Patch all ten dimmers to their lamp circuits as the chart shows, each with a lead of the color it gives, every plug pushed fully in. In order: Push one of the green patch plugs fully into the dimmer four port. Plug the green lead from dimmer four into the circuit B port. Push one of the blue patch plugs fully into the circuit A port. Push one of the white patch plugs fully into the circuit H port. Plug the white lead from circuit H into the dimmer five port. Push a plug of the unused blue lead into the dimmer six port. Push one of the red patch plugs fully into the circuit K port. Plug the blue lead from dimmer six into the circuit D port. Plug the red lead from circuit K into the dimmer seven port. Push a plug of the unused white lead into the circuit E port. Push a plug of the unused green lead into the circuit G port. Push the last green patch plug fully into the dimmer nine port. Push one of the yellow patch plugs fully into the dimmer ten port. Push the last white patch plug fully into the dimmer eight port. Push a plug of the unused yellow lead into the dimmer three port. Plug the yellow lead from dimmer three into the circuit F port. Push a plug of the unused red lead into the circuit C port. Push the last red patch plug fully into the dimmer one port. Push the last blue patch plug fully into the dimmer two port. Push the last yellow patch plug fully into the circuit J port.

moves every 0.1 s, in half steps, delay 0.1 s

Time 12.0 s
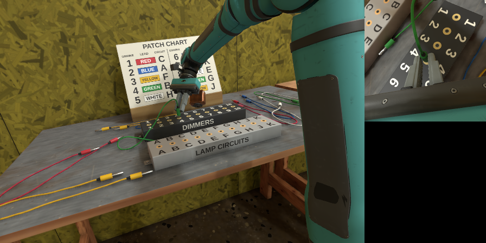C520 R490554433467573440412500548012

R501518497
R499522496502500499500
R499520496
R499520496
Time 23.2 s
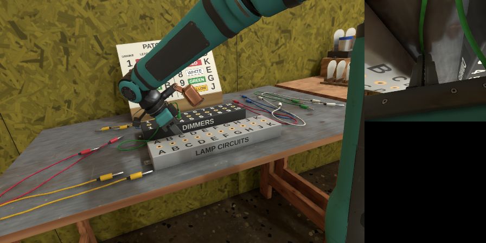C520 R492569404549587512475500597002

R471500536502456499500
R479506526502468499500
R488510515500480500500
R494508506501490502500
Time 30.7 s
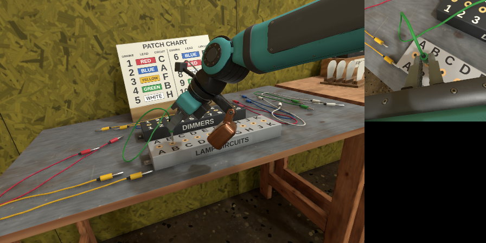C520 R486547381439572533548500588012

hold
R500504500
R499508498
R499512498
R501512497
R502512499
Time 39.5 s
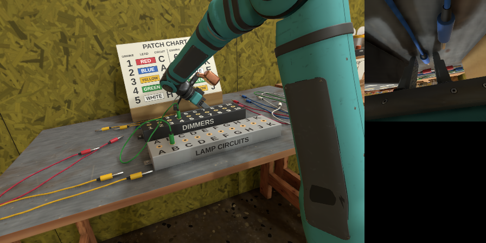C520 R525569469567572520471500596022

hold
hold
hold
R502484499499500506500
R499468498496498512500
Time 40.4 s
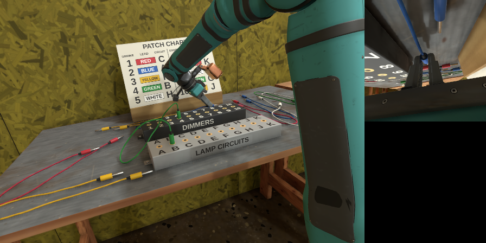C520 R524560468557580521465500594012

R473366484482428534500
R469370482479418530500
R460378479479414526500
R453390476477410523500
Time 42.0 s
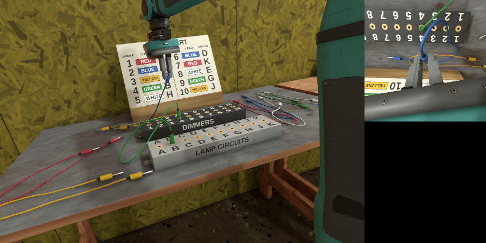C520 R482522438504600495418500442011

R428500392479414476500
R434498390481414474500
R445498388483412471500
R457498387486412468500
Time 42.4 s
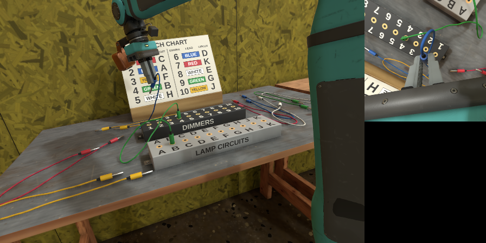C520 R470522421521597490454500411011

R473500386492410467500
R489498385497412466500
R512498384501412468500
R529498385503412469500
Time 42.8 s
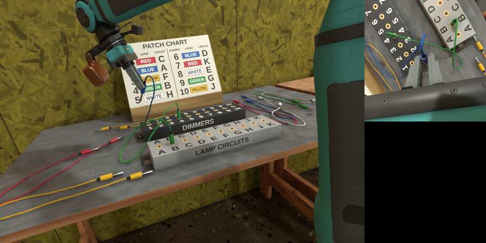C520 R466522404541591501501501400011

R543504390506412470500
R547512397512412471500
R542528412516414473500
R536546428518416476500
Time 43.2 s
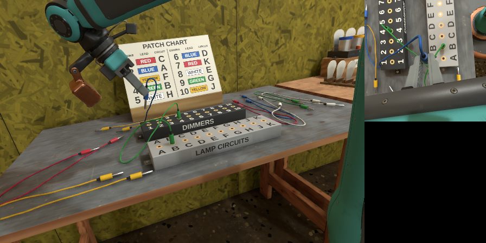C520 R471524387549583527548501412011

R525572450519420478500
R515592468518426481500
R508598483516442487500
R506592491512458492500
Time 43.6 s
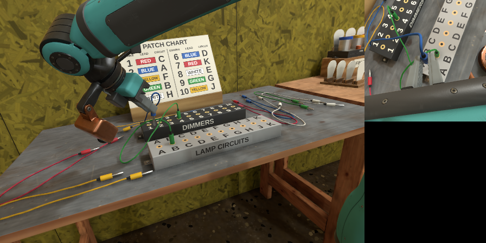C520 R475535379541573555580500440011

R504568495505476497500
R502546496
hold
hold
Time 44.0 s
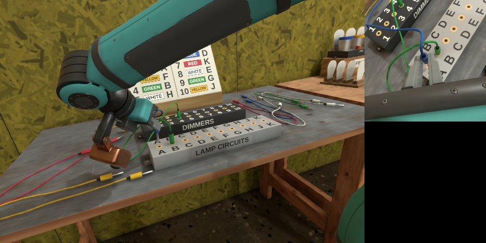C520 R475546378534570563588500452011

hold
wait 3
R504498499
hold
hold
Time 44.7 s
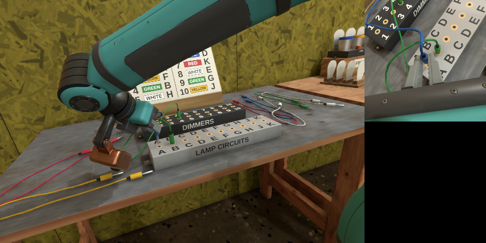C520 R475547378534570563588500452011

R503500501
R503504501504500499500
R503508501
R504512499
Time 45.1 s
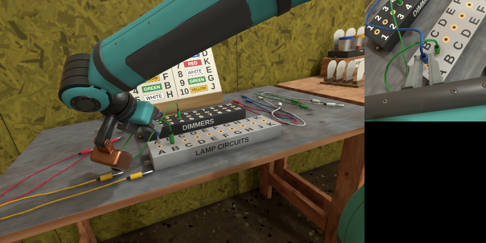C520 R476547378534570563588500452011

R504512499502500499500
R503514501
R502512499
R502514499
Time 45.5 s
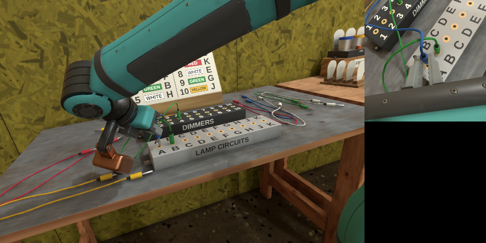C520 R476549378535568564588500452011

R502518499
R503522501
R504518502
R503512501
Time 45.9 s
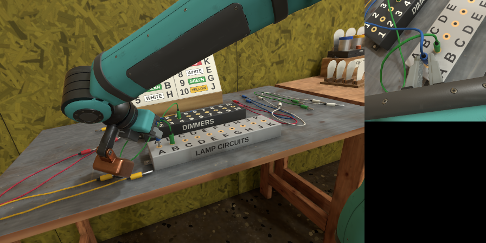C520 R476552378535568564588500452012

R503514501
R503514501
R503516501
R503516501
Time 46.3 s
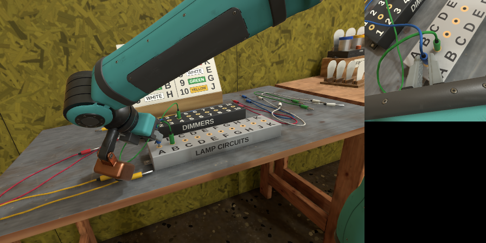C520 R476554378535568564588500452012

R504518502
R504520502
R504520502
R504520502
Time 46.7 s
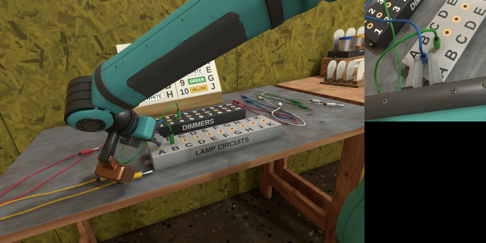C520 R475555378535568565588500452012

R505520504
R505520504
R505522504
hold
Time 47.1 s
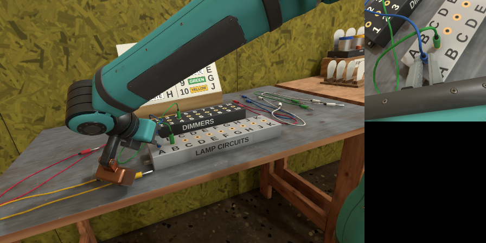C520 R475556378535568565588500452012

R503498501498500501500
hold
hold
hold
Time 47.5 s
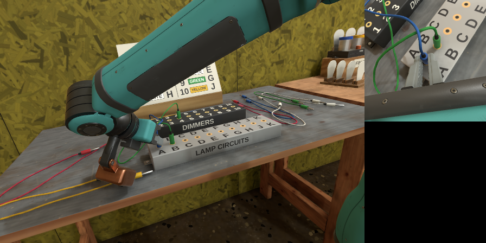C520 R475556378535568565588500452011

hold
hold
R506498501500500500510
R506498501498500501506
hold
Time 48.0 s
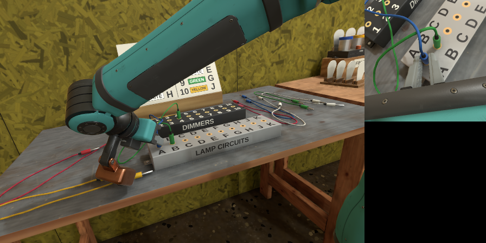C520 R475556378535568565588500452021

hold
R501494497
R496484491
R493466483498502501500
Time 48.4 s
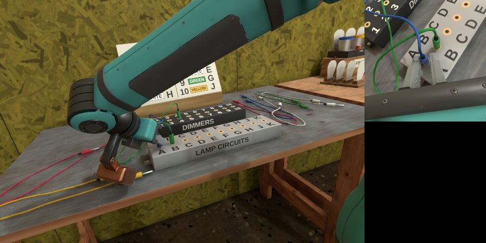C520 R476556378535568564588500452017

R493438478492506506500
R497416478483514511500
R507398488472522519500
R524398503464532526500
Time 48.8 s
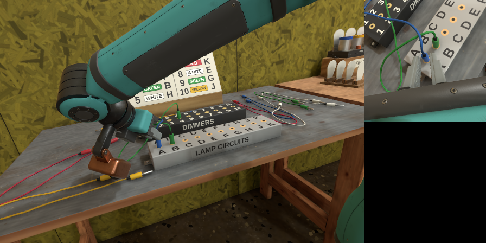C520 R475549376535571561587500450017

R544410523462542530500
R565428541467552529500
R588450557473560528500
R603464569478568524500
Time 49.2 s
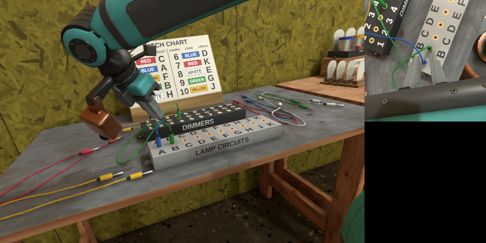C520 R480535378533586539575501434017

R616478577484572523500
R621488581487574520500
R624494583492576520500
R626498585493576519500
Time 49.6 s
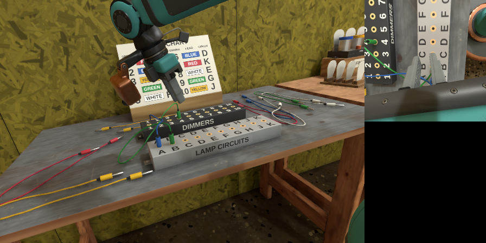C520 R496531389531594516545500411017

R626498585498576518500
R626500585499576517500
R628500585502576518500
R629502587502578518500
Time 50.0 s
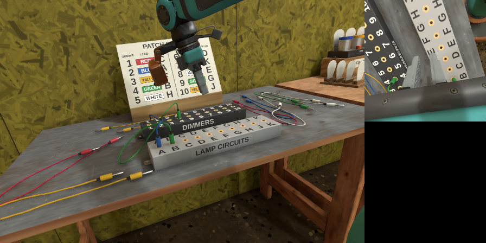C520 R515531403524597501506499400017

R632502590505578518500
R633502592507578517500
R633500592509578518500
R632500590511580517500
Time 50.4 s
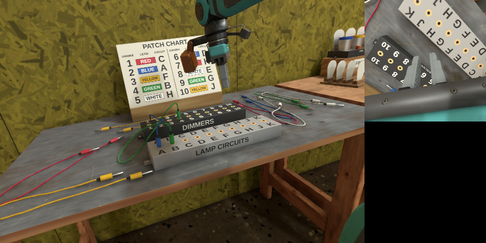C520 R535531417512599494464499407017

R632502590514580514500
R633502592515580512500
R633502592517580511500
R633502592518580510500
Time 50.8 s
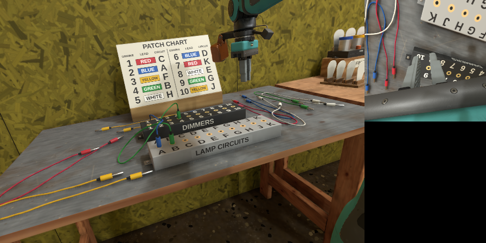C520 R555531431501600497428498430017

R632506590519580507500
R629510590521580506500
R624524586521582503500
R619536582524582501500
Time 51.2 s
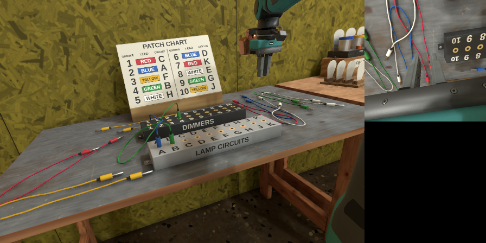C520 R575532445496600507406498467017

R606558574525582498500
R593574565526580495500
R576590553524574493500
R559598542523568492500
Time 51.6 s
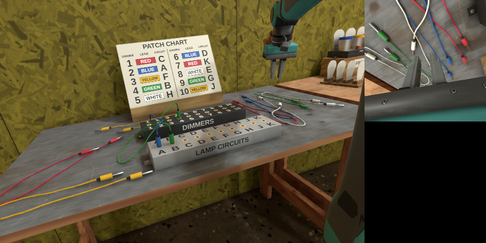C520 R593539458501598520401499511017

R543588529521554491500
R527570518516540492500
R514544510
hold
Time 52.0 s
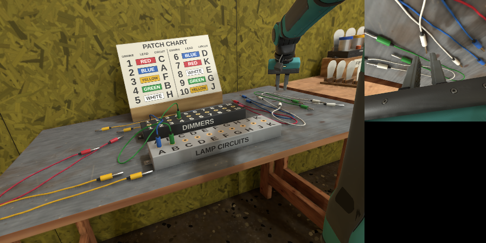C520 R602553464512595529409499542017

R502508499502504499500
hold
R499498498
hold
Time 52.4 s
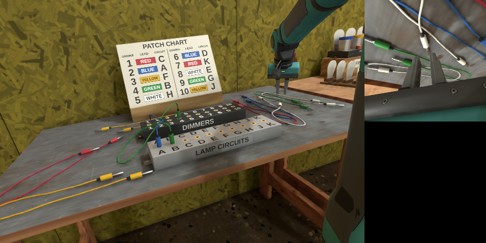C520 R602556464515594530411499546017

hold
hold
hold
R498498497
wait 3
R499500498507500496500
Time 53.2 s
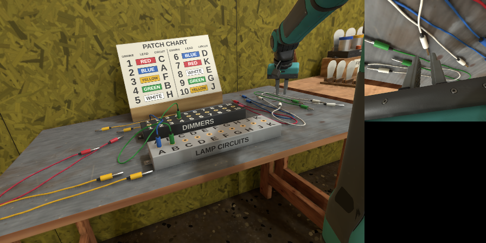C520 R602556464515594530411499546017

R499504498515500490500
R500514500531498482500
R501522502544498476500
R502530503552498473500
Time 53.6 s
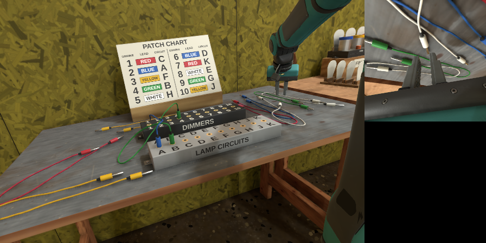C520 R602558465520590538411500546017

R501536502552498473500
R499540503548498475500
R497540499540496481500
R496540501530496487500
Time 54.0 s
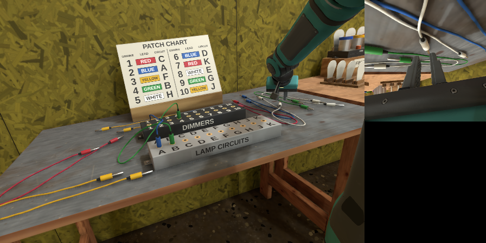C520 R603563466532573560411501546017

R494532499519496492500
R496524498
hold
R499504498502500499500
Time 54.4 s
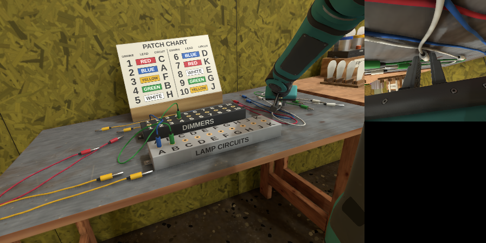C520 R602569466534565568410500544017

hold
hold
hold
hold
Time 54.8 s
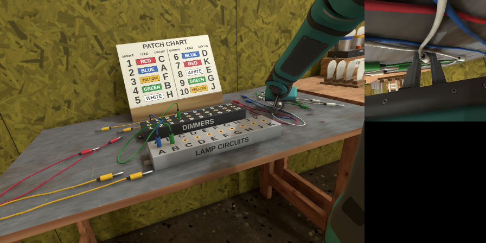C520 R602569466534564569410500544017

R501498497500500500482
hold
hold
hold
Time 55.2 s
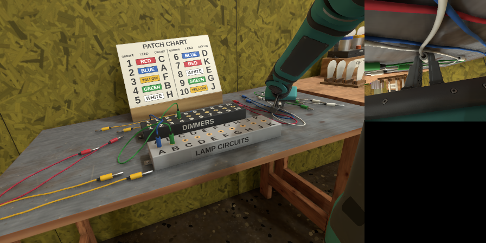C520 R602569466534564569410500544012

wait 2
R501484497497502502500
R501472497492500506500
R499454496484496508500
R496442493478490510500
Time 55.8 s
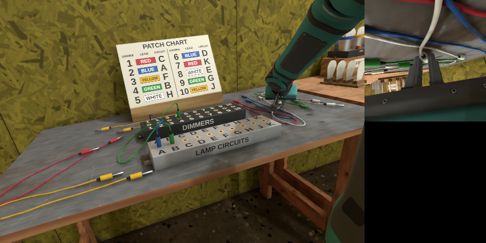C520 R602567466534566567411500545012

R493434493476484511500
R486426490473474510500
R482420488472464512500
R478414485471454510500
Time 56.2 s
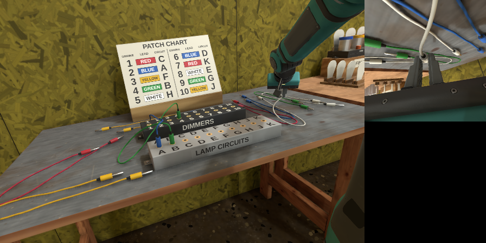C520 R602557465524576560407501537012

R472406480468440509500
R466400474466428506500
R458402465463418503500
R449410459461414499500
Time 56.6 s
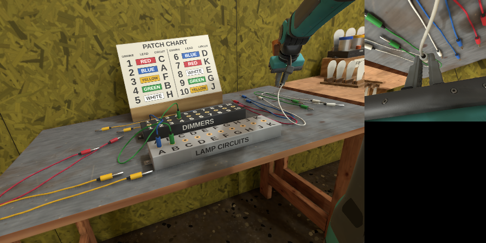C520 R598543462504587549400501506012

R441428450461412495500
R434444443462412489500
R424462435463412484500
R418476427465412480500
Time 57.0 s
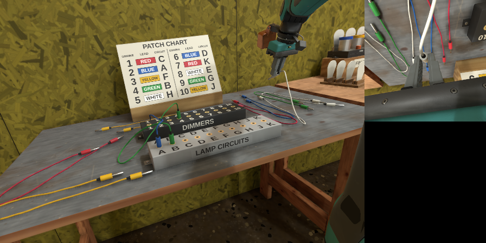C520 R589532455489595529408501460012

R412486424467414476500
R409494424470414472500
R407496425473416470500
R405498429478416467500
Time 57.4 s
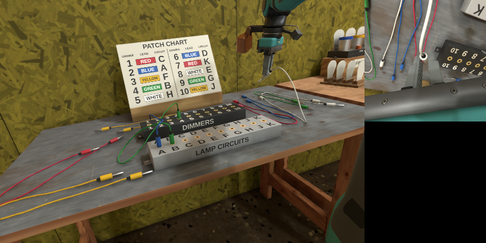C520 R575530444493600507437501422012

R403500433481416464500
R402500435486414461500
R402500435491414461500
R405498436495414460500
